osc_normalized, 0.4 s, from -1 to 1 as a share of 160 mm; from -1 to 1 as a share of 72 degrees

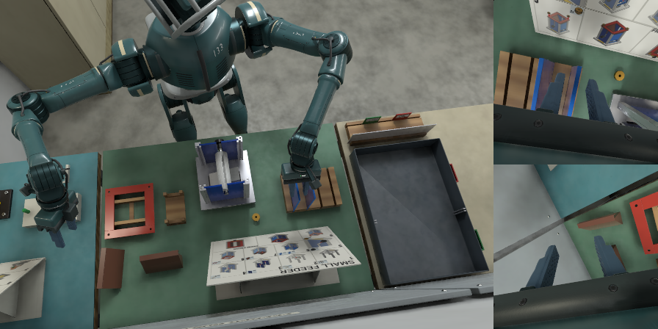R 501 -523 285, 44 -28 -85, -75 41 -52, 52. L 602 147 175, 36 -10 -93, -25 -97 1, 32. Base. Camera 820 -115 1209, -33 13 -93, 37 93 0

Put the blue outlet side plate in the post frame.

[0.000, 0.000, 0.000, 0.000, 0.000, 0.000, 0.05, 0.001, 0.001, -0.146, 0.000, 0.000, 0.002, 0.43, 0.000, 0.000, 0.000]
